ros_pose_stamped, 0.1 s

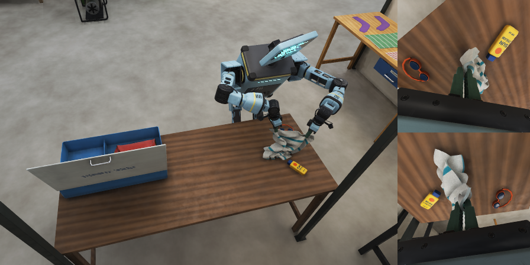R 489 -68 201, 9 28 -95, -100 3 -8, 6. L 565 131 178, -1 -20 -98, 71 -70 13, 5. Base. Camera 1482 -876 1488, -63 18 -75, 25 97 3
right_pose: {position: {x: 0.4889, y: -0.0675, z: 0.2013}, orientation: {x: -0.693, y: 0.706, z: 0.071, w: 0.133}}
right_gripper: {position: 0.0061}
left_pose: {position: {x: 0.5646, y: 0.1306, z: 0.1779}, orientation: {x: 0.920, y: 0.379, z: -0.043, w: 0.091}}
left_gripper: {position: 0.0049}
base: {forward: 0.0000, left: 0.0000, turn_left: 0.000}

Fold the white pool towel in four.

right_pose: {position: {x: 0.4896, y: -0.0796, z: 0.2173}, orientation: {x: -0.689, y: 0.708, z: 0.069, w: 0.137}}
right_gripper: {position: 0.0053}
left_pose: {position: {x: 0.5596, y: 0.1271, z: 0.1908}, orientation: {x: 0.903, y: 0.415, z: -0.043, w: 0.101}}
left_gripper: {position: 0.0028}
